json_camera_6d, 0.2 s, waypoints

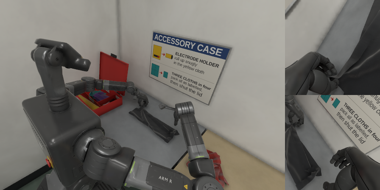R 198 144 810, -1 75 66, 30 -63 72, 50, tips 15 14 124, 21 79 125, 4 79 125, -13 80 122, -28 82 110. L 2 94 1193, -4 79 61, -98 9 -19, 14, tips 16 -34 123, 21 -62 125, 4 -64 125, -13 -65 122, -28 -67 109. Base. Camera 1559, 5 -83 -55
{"right": {"position": [0.198, 0.144, 0.810], "rotation": [-0.955, -0.203, 0.214, 0.295, -0.627, 0.721], "gripper": 0.050, "thumb": [0.015, 0.014, 0.124], "index": [0.021, 0.079, 0.125], "middle": [0.004, 0.079, 0.125], "ring": [-0.013, 0.080, 0.122], "little": [-0.028, 0.082, 0.110]}, "left": {"position": [0.002, 0.094, 1.193], "rotation": [0.209, 0.604, -0.769, -0.977, 0.093, -0.193], "gripper": 0.014, "thumb": [0.016, -0.034, 0.123], "index": [0.021, -0.062, 0.125], "middle": [0.004, -0.064, 0.125], "ring": [-0.013, -0.065, 0.122], "little": [-0.028, -0.067, 0.109]}, "base": [0.000, 0.000, 0.000]}

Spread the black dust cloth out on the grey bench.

{"right": {"position": [0.198, 0.144, 0.810], "rotation": [-0.955, -0.204, 0.214, 0.295, -0.627, 0.720], "gripper": 0.050, "thumb": [0.015, 0.014, 0.124], "index": [0.021, 0.079, 0.125], "middle": [0.004, 0.079, 0.125], "ring": [-0.013, 0.079, 0.122], "little": [-0.028, 0.081, 0.110]}, "left": {"position": [0.002, 0.094, 1.193], "rotation": [0.209, 0.604, -0.769, -0.977, 0.093, -0.193], "gripper": 0.016, "thumb": [0.015, -0.033, 0.124], "index": [0.021, -0.063, 0.124], "middle": [0.004, -0.063, 0.125], "ring": [-0.013, -0.061, 0.122], "little": [-0.028, -0.063, 0.109]}, "base": [0.000, 0.000, 0.000]}
